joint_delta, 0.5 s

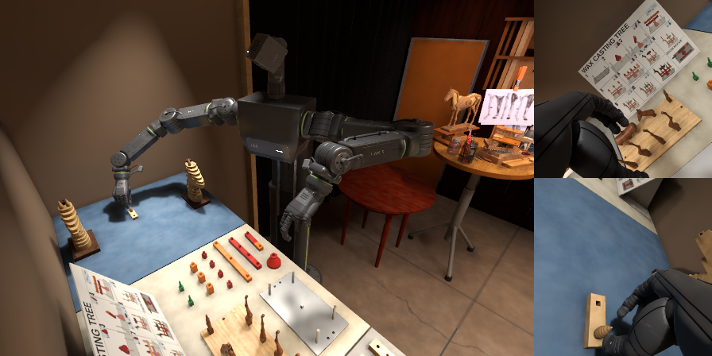R joints 41 77 -71 57 142 -51 -89, 429 -565 57, 0 0 -100, 78 63 0, 14, tips 13 21 105, 13 58 105, 5 36 62, -8 34 55, -18 33 50. L joints 124 75 -118 113 90 -56 17, 503 299 324, 0 0 -100, -92 39 0, 53, tips 12 -7 105, 20 -72 105, 5 -72 105, -8 -33 55, -18 -33 50. Torso joints 829. Base. Camera 998 506 789, -74 -44 -51, -50 87 -2

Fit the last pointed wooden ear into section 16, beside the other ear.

R474455509441518501459499t500500500i500500500m500500500r500500500l500500500 L500501500500500500500499t500500500i500500500m500500500r500500500l500500499 B500500500
